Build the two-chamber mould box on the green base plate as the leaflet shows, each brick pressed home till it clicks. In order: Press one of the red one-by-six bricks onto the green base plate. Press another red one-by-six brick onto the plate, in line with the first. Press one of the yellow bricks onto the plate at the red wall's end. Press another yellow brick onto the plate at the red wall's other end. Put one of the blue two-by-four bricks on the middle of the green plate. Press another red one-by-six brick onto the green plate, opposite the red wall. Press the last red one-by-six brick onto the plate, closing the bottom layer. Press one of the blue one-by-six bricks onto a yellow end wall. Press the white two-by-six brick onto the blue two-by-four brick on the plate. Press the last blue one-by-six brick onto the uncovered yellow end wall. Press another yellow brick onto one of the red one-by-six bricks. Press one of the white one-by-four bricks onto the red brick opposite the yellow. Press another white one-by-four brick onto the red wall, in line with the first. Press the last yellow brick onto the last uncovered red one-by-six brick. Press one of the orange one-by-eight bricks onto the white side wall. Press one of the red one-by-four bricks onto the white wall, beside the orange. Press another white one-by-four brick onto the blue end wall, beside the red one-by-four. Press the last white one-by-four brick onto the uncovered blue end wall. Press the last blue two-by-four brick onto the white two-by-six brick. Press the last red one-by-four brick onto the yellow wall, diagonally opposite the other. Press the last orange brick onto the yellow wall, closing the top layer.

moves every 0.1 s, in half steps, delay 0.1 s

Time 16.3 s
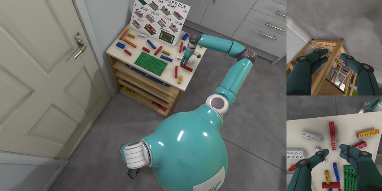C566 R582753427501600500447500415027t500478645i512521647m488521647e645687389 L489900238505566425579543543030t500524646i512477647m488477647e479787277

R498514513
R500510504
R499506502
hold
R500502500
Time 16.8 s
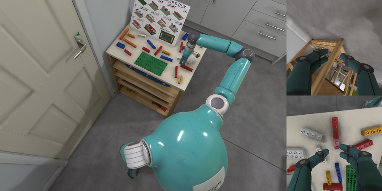C566 R582755429501600500447500415027t500478645i512521647m488521647e644687390 L489900238505566425579543543030t500524646i512477647m488477647e479787277

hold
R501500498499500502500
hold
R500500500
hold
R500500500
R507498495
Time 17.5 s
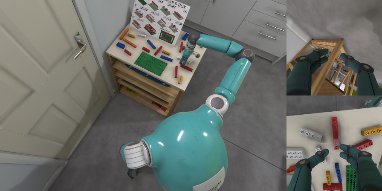C566 R582755429500600499447499415027t500478645i512521647m488521647e644687389 L489900238505566425579543543030t500524646i512477647m488477647e479787277

R515498488
R525498477501498498500
R532498472501496498500
R527502478500496500500
R515508488
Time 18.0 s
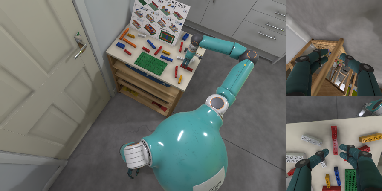C566 R588755424501600500449500414027t500478645i512521647m488521647e650686384 L489900238505566425579543543030t500524646i512477647m488477647e479787277

R505510494500498500500
R501508498
R500506500
hold
hold
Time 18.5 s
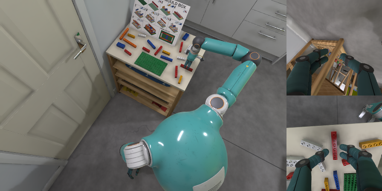C566 R589757422500600500450500413027t500478645i512521647m488521647e651687384 L489900238505566425579543543030t500524646i512477647m488477647e479787277

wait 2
R500506500
R500512500
R500522500
R500530500t500504500i500495500m500495500
R500526500t500505500i500494500m500494500
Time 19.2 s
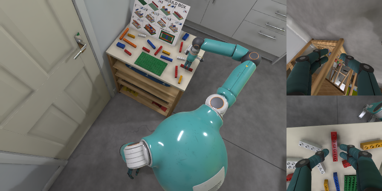C566 R589760422500600500450500413027t500478645i512521647m488521647e650688384 L489900238505566425579543543030t500524646i512477647m488477647e479787277

R500516500
Rt500505500i500494500m500494500
R500502500t500505500
Rt500504499i500496499m500496499
R500498500t500514494i500489495m500489495
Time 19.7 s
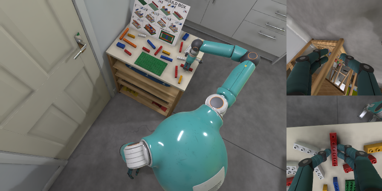C566 R589763422500600500450500413014t500484646i512514647m488514647e650688385 L489900238505566425579543543030t500524646i512477647m488477647e479787277

R500488500t500522488i500482491m500482491
R495474502t500520490i500484493m500484493
R474464502
R448460505t500521490i500483493m500483493
R419468510497500501500e443496541
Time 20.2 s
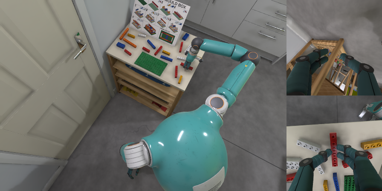C566 R585757423500600500450500413010t500486644i512513646m488513646e647688387 L489900238505566425579543543030t500524646i512477647m488477647e479787277

R395480511
R381490513497500501500
R375496512
R375500512499502502500
R375500512498502504500e386508534
